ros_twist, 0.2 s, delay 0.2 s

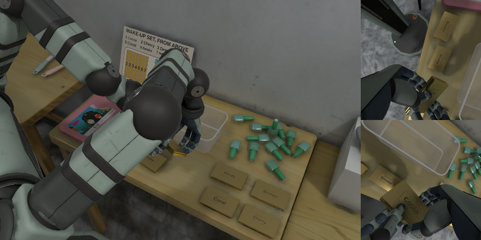R 452 -72 142, -69 -8 -72, 71 7 -70, 55, tips 12 3 104, 18 70 105, 3 70 105, -10 71 102. L 425 -42 158, 75 4 -66, 66 6 75, 6, tips 13 -30 104, 18 -49 105, 3 -49 105, -10 -49 103. Base. Camera 180 -550 795, 37 60 -71, 85 -53 -1

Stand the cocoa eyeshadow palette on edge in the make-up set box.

right_twist: {linear: {x: 0.002, y: 0.000, z: 0.004}, angular: {x: 0.00, y: 0.00, z: 0.00}}
right_gripper: {position: 0.057}
right_thumb: {thumb_x: 0.000, thumb_y: -0.015, thumb_z: 0.000}
right_index: {index_x: 0.000, index_y: 0.010, index_z: 0.000}
right_middle: {middle_x: 0.000, middle_y: 0.005, middle_z: 0.000}
right_ring: {ring_x: 0.000, ring_y: 0.005, ring_z: 0.000}
left_twist: {linear: {x: 0.000, y: 0.000, z: 0.000}, angular: {x: 0.00, y: 0.00, z: 0.00}}
left_gripper: {position: 0.000}
left_thumb: {thumb_x: 0.000, thumb_y: -0.005, thumb_z: -0.005}
left_index: {index_x: -0.001, index_y: 0.005, index_z: -0.003}
left_middle: {middle_x: 0.000, middle_y: 0.000, middle_z: 0.000}
left_ring: {ring_x: 0.000, ring_y: 0.000, ring_z: 0.000}
cmd_vel: {linear: {x: 0.000, y: 0.000}, angular: {z: 0.00}}
